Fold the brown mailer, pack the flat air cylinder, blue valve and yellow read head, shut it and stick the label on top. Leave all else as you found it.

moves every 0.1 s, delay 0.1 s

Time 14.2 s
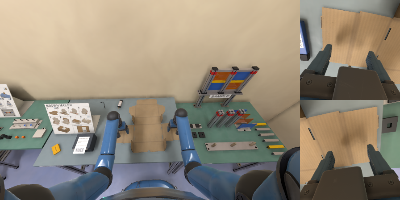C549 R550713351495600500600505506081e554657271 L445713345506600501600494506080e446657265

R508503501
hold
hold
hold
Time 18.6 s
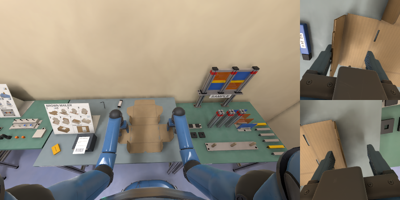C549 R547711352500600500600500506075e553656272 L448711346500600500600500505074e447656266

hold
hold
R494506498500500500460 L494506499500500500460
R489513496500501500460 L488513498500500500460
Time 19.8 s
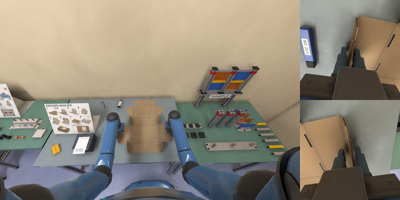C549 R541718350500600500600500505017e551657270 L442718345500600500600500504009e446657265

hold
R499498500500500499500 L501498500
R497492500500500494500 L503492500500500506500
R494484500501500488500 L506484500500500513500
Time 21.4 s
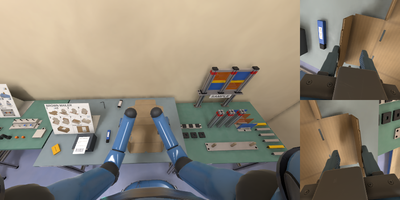C549 R532704349536593502593464504050e542655275 L450704346464593498593536504049e454655269

R499485500500493503500 L501481500500508497500
R498473499499486506500 L505467500501513495500
R495473494499484507500 L516473499501516493500
R492479487499484507500 L527486499500517493540
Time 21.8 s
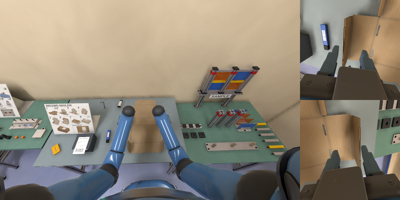C549 R531696349529595506594470518050e544655273 L452694346470595504595530491049e453656267

R488490479499483507500 L536497501500516493500
R485499474499483507536 L540505502499516493500
R485503471499484506500 L540517502497516493500
R486504471498484506500 L538527502496515493500
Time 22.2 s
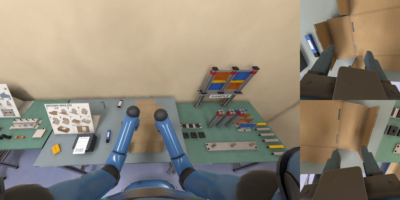C549 R526692339517598511589480542050e547658265 L468694347482598509592520467077e455656267

R492509471496485507500 L537532501495515493500
R498515472493485507500 L537532501494515492500
R501517474492485506500 L538532501494515492500
R501516476492483506500 L535530501495518493500
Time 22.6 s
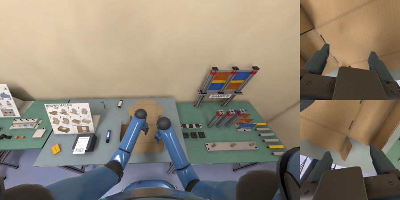C549 R523697326505600506577493563086e552660254 L485708347495600504583506445089e459654270

R501510485495469503500 L521518501497532496500
R501503495498454501500 L506505500499547498500
R499500499499448500500 L500500500500553499500
R499499500500450500500 L499502500500550500500
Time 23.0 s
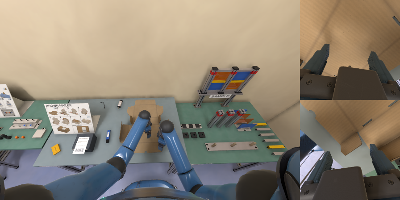C549 R523700321500600500533500594086e553660249 L492715347500600500541500409089e461652274

R500499500500469500500 L499512500499530500500
R500500500500490500500 L500522500498510500500
L500521500496501500500
L500514500495500500500
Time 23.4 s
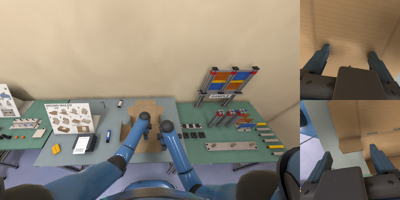C549 R523700321500600500496500600086e554660250 L493721348500600498504498400088e462652275

L499514498495500500500
hold
hold
hold
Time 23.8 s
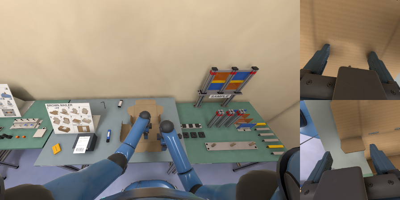C549 R523700322500600500496500600086e554660251 L493721350500600497504497400088e463651279

hold
hold
R501501504
R501501506
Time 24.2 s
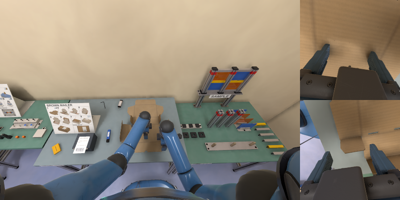C549 R523700322500600500496500600086e554660251 L493721350500600498504498400088e463651279

R501501506
hold
hold
R502521505
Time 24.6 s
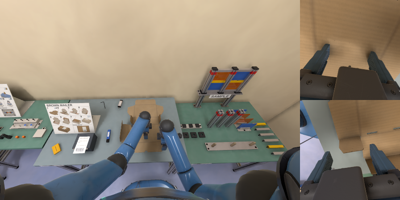C549 R524700323500600500496500600086e553660251 L493721350500600498504498400088e463651279

R503539507
R503534507
R501520508
R500508510
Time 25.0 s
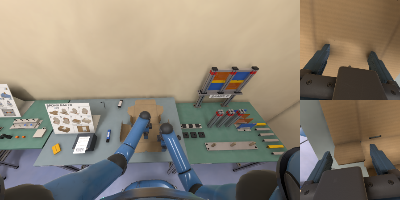C549 R524712324500600500496500600086e554660251 L493721350500600498504498400088e463651279

R500499512
R500493515
R499489519 L499514498
R499487521
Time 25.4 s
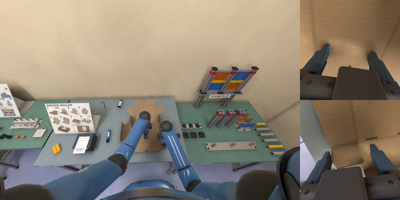C549 R524711328500600499496501600087e553660254 L493721350500600499504499400089e463651279

R498487523
R498488523
R498490524
R499493523
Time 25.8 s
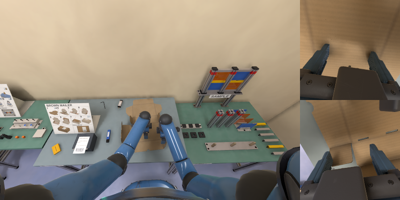C549 R524705336500600500496500600086e550659261 L493721350500600499504499400089e463651278

R499495523
R499498522
R499501521
R499503519
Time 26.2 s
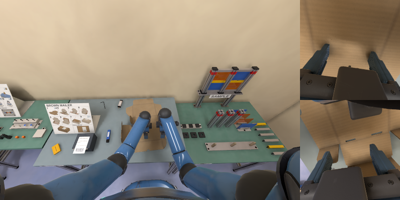C549 R523704345500600500496500600086e548657270 L493721350500600499504499400089e463651278

R498504516
R499505511
R500505506
R500503503
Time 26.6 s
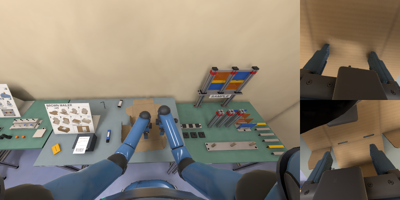C549 R523705350500600500496500600086e546655275 L493721350500600499504499400089e463651278

hold
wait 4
R500502501
hold
hold
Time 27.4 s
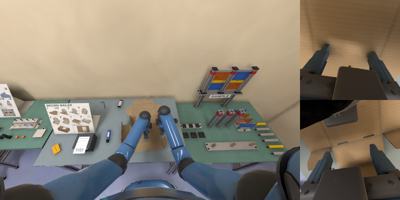C549 R523706350500600500496500600086e546655275 L493721350500600499504499400089e463651278

hold
R500498502505505499484
R501495502510511498500
R502494500511513497500
R502493500511514498500
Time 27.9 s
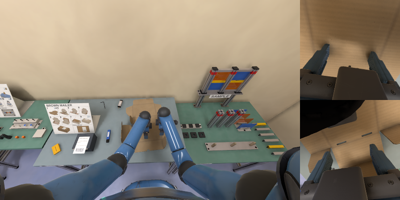C549 R523704350501600508504492600086e547657271 L493721350500600499504499400089e463651278

R502493501512514499500
R502494502512513499490
R501494501511513499500
R501494500511513500500
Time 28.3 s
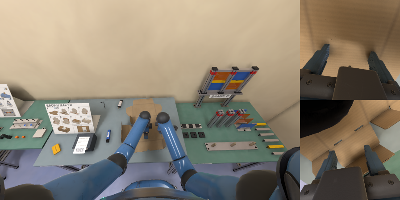C549 R524701350507596525524474593060e549659263 L493721350500600499504499400089e463651278

R502496497511513501500
R502498494511513501500
R502498493512513501500
R502499492512513502500
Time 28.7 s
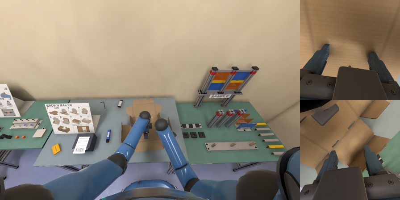C549 R524698348513591540543459580060e551660255 L493721350500600499504499400089e463651278

R502499492512512503500
R502499492513511503500
R501499491513511504500
R501498490513510505500
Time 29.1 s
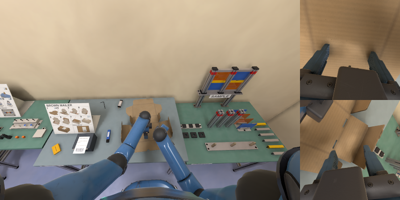C549 R525697343519582554558447561060e556660245 L493721350500600499504499400089e463651278

R502499490514509506500
R502499490514509507500
R502501490514508507500
R502503489514506508500
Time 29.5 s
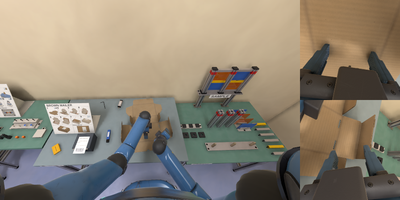C549 R526696338521571567571442539060e564659236 L493721350500600499504499400089e463651278

R502505488514505509500
R502506488514504510500
R502506488513502511500
R501506487512501512500
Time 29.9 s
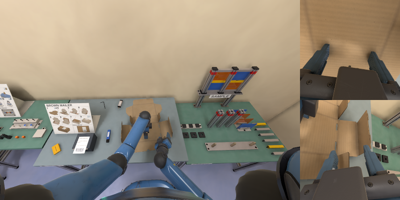C549 R527697332518557580582446520060e573657230 L493721350500600499504499400089e463651278

R501507487511500513500
R501507488511498515500
R501510491509498516500
R501514493507499516500
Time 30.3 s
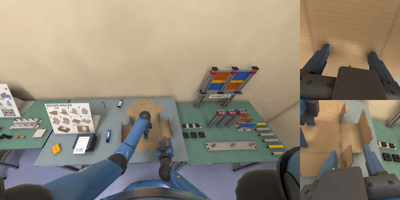C549 R527700325508544589591461512060e583653225 L493721350500600499504499400089e463651278

R500516495506499517500
R500517495504498517500
R500516495502499518500
R500515497501499517490
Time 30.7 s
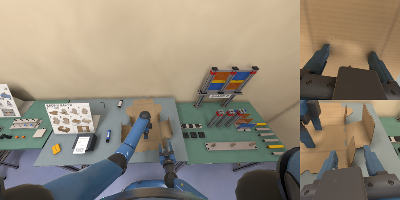C549 R527706321495536593598484511060e586651222 L493721350500600499504499400089e463651278

R498513507500499510500
R496509516499500503470
R495506518
R496505515
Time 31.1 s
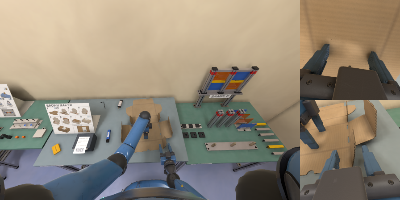C549 R527711323489534593599500512046e582652220 L493721350500600499504499400089e462651278

R498504509500500500500
R499503504500500500470
hold
R499503505
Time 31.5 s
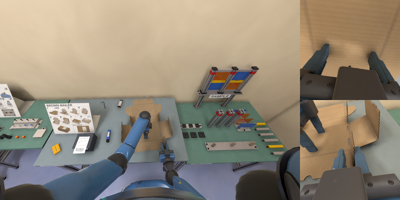C549 R526712327490533594599499511016e579653222 L493721351500600499504499400090e463651279

hold
hold
hold
R499500506492500500500
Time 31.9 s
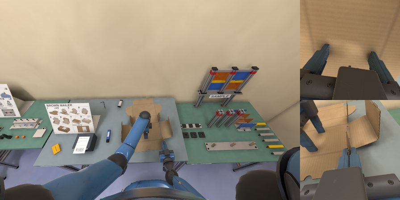C549 R526712327489533594599499511006e579653221 L493721350500600499504499400090e463651279

R499498508485500499500
R499497510484500498500
R499497511485500498500
R499498512484500498500
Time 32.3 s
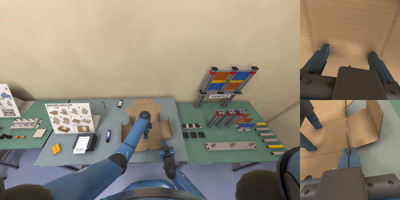C549 R526711329491552585599499511006e577653220 L493721351500600499504499400090e463651279

R499498512483500498500
R498499512482500498500
R497500512482500498500
R498501512481499499500
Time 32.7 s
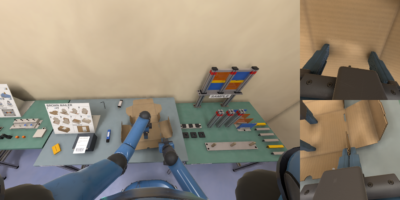C549 R525709332493572569599499511006e570655222 L493721351500600499504499400090e463651279

R498502512481499499500
R498502513482500498500
R498503512482500497500 L498514494493500500500
R499504510485500498500
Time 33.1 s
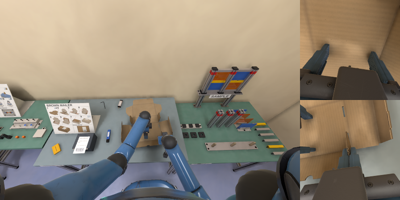C549 R525708335495588546599500511006e561659234 L493721351500600499504499400090e463651279

hold
hold
hold
R499505506491499499500
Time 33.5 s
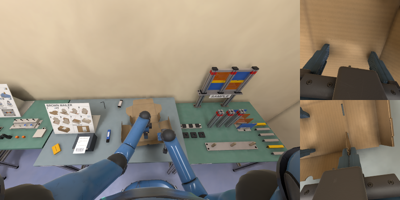C549 R524708337496592538599500511006e557660242 L493721351500600499504499400090e463651279

R499505511483498498500
R499506512481499498500
R499507511482500498500
R499508509481500497500
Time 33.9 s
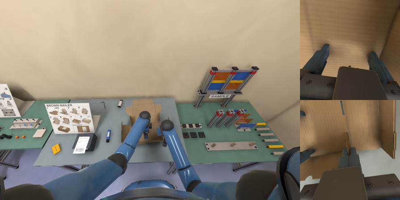C549 R524708340498598518599500513002e553660254 L493721350500600499504499400089e463651279

R499509508480500497500
R499509507481500498500
R499509506483500498500
R499509506489500499500
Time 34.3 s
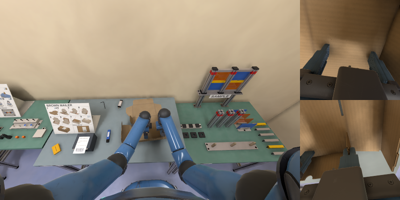C549 R524709344501599489599500513002e547656273 L493721350500600499504499400089e463651279

R499510506
R499511507
R499511508
R499510506502499500500
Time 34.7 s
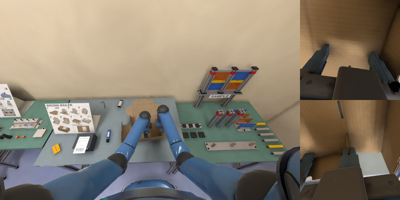C549 R523711346502598481599500512003e545653282 L493721351500600499504499400090e463651279

hold
hold
hold
hold
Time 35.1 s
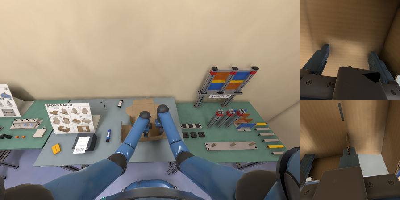C549 R523711347503598481599500513003e545653282 L493721351500600499504499400090e463651279

L501492498495498500500
L503470501497495500500
L505453505501494500500
L505453498502495500500
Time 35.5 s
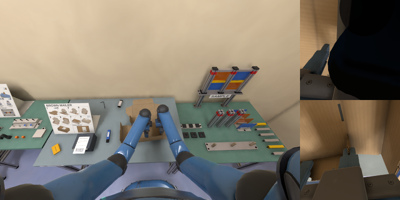C549 R523711346503598481599500513003e545653281 L494712350500600499509499400089e463651277

L505470481500497500500
L505492468
L503517478
L501534495
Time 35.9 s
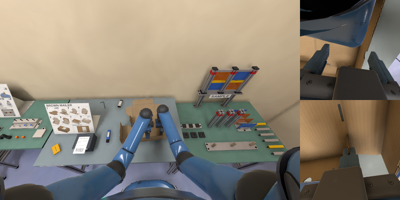C549 R523711347503598481599500513003e545653281 L496702341500600500512500401089e461654271

L500539503
L501536504
L501526503499499500500
L500517501496500500500
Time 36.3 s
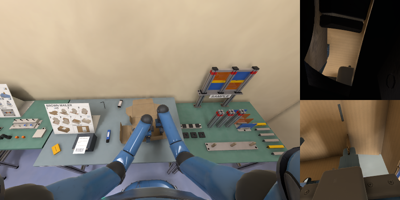C549 R523711346503598481599500513003e545653281 L496718341500600499513499401089e461654270

R500506501 L500513501492500499500
R499504501502500500528 L500512501490500498500
R499504501 L500514501492500499500
hold
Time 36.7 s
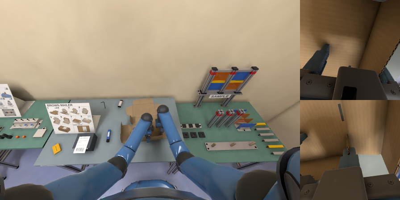C549 R523711348502599483599500513003e545653283 L496720343501600492513492401089e463652277

hold
R500502504 L500502504499500500500
hold
hold
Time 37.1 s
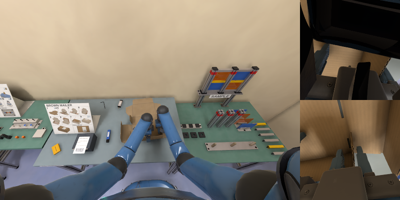C549 R523712346503599483599500513031e545653280 L496720343501600494513494401089e463652274

R500500500
hold
hold
R503481501505499501500 L499501502499499500500
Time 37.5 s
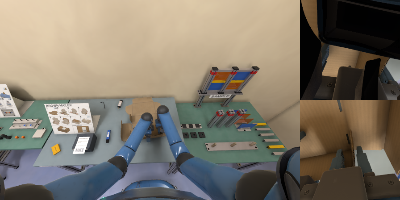C549 R523712346503599483599500513031e545653280 L497720343501600493513493401090e463652275

R506463504509498502500 L499501505
R504468512508494502500 L499502507
R501482522505489501500 L499503508
R498491530502486500500 L499506507498499499500
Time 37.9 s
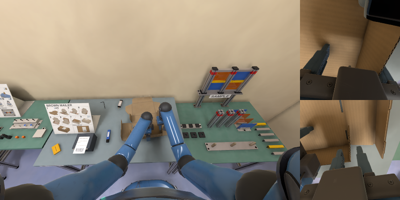C549 R524700351500600494598501520031e546654278 L496720345501600493514493401088e463651277

R497495534501484500500 L499509506496499499500
R496496535501483501500 L498513505495500500500
R496497534501484501540 L498516504495500500500
R497502535501484501540 L498516504495500499500
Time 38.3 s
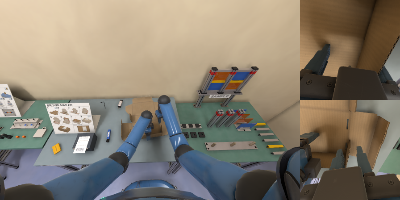C549 R523696365501600497590501544031e544650290 L496720347501600490514490401086e464650281

R497507537501484500540
R496509537500484500540
R495510537500483501540
R495510536501483501540
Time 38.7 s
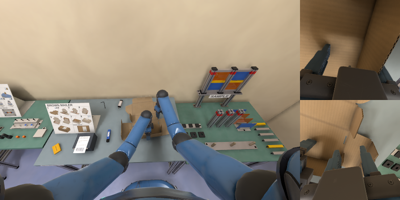C549 R521698379501600498576501565052e541642302 L496720347502599490514490402086e464650282

R495509534501481500527
R497507523501468500500
R499504511500454500500
R500504506500448500500
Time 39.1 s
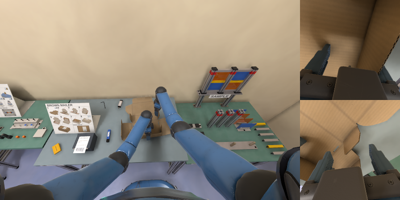C549 R520700388500600500542500591086e539632313 L496720347502599490514490402085e464650282

R499503505500450500500
R500504505499469500500
R500504506499490500500
hold
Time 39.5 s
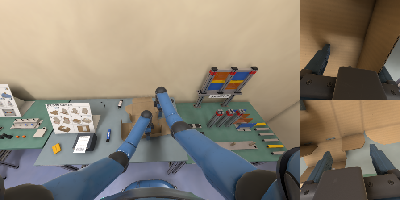C549 R520700389500600500486500599086e539632313 L496720347502599490514490402086e464650282

hold
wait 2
R499505506
R499506507
R499506507
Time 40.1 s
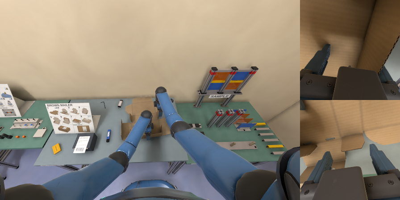C549 R520700389500600501486500599086e539632313 L496720347502600490514490402086e464650282

hold
R500504506
hold
hold
R500518508
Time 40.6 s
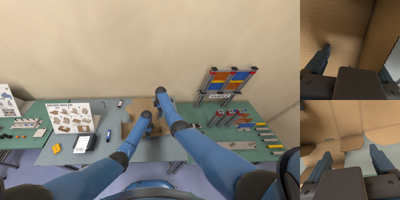C549 R520700389500600500486500599086e538631314 L496720347502600490514490402086e464650282

R501532510
R502534510
R501527505
R500519501
